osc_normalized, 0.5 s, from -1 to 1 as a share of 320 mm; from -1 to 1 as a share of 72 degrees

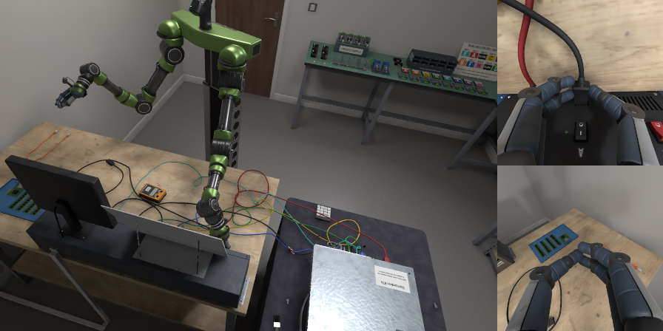R 689 -406 1205, 83 -26 -50, -30 -95 0, 0, tips 0 -4 144, 12 5 146, -12 4 146. L 663 634 898, 20 4 -98, -24 97 -1, 19, tips 0 20 144, 12 -16 146, -12 -15 146. Base. Camera 1164 1064 2107, -60 -38 -70, -60 80 8

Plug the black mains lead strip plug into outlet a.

[0.001, 0.000, 0.000, 0.000, 0.000, 0.000, 1.00, 0.000, 0.000, 0.000, 0.000, 0.000, 0.000, 0.000, 0.000, 0.000, 0.000, 0.007, 0.006, 0.011, -0.027, 0.025, 0.93, 0.000, 0.000, 0.000, 0.000, 0.000, 0.000, 0.000, 0.000, 0.000, 0.000, 0.000, 0.000]
